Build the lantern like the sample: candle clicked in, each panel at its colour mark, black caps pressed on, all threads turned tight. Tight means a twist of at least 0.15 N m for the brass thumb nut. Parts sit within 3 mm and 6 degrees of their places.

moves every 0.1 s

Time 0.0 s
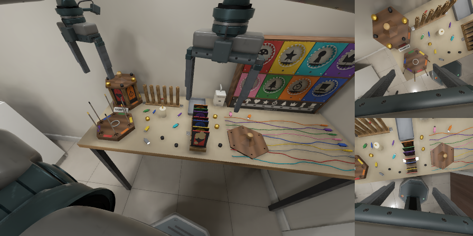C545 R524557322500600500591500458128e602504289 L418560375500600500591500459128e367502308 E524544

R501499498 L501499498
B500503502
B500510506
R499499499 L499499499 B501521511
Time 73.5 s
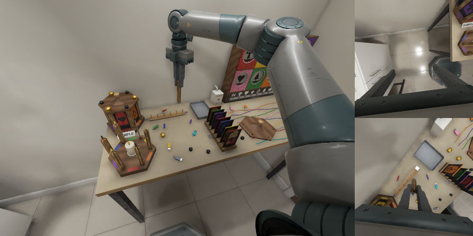C542 R501578397500600500571500430019e571520347 L343561290500600500597500526128e346503206 E484542

R456472451
R454475450
R454476449e472480494
R454476449e469479493
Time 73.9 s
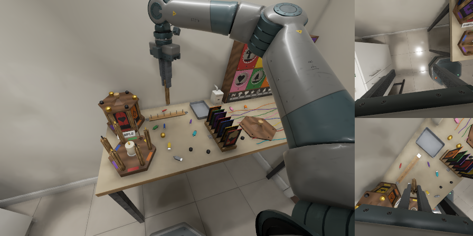C542 R486570381500600500571500430019e564513346 L343561290500600500597500526128e346503206 E484542

R454476449e467479491
R454476449500501501500
R454477449
R454477449
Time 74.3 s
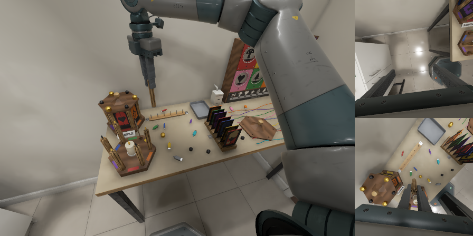C542 R471563366500600501571500429019e554506343 L343561291500600500597500526128e346503206 E484542

R455480451
R458484454
R465490461
R473495470e473492491
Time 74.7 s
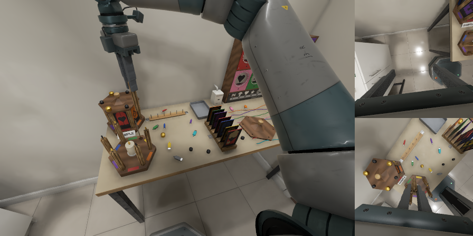C542 R457558352500600501571500429019e542501339 L343561291500600500597500526128e346503206 E484542

R484498480
hold
hold
hold
hold
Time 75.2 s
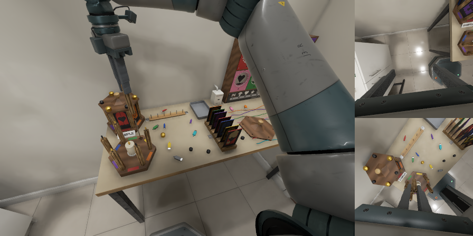C542 R454558349500600500571500429019e539499338 L343561291500600500597500526128e346503206 E484542

hold
R501504499
R501510499
R502513499
R502514500
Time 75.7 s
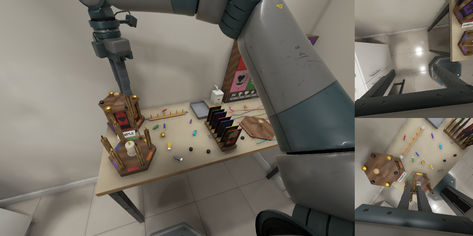C542 R454561349500600500571500429019e539501339 L343561291500600500597500526128e346503206 E484542

R501514500
R501514499
R501512499
R501509499
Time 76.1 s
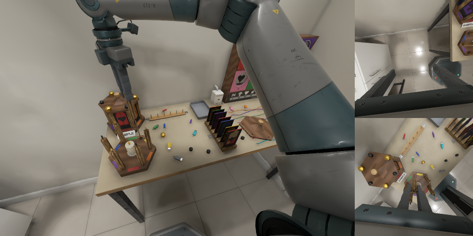C542 R454566349500600500571500429019e539503340 L343561291500600500597500526128e346503206 E484542

hold
R501503499
hold
hold
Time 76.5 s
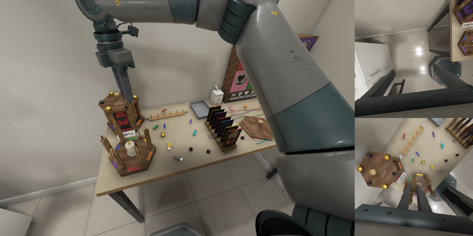C542 R454567349500600500571500429019e539504340 L343561291500600500597500526128e346503206 E484542

R501499499
hold
R501500499
R501510499
R501522499
R501536499
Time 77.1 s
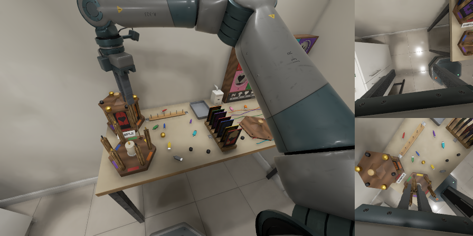C542 R454571349500600501571500429019e539505341 L343561291500600500597500526128e346503206 E484542

R501546499
R501553499e497526512
R501555499e496526511
R501552499
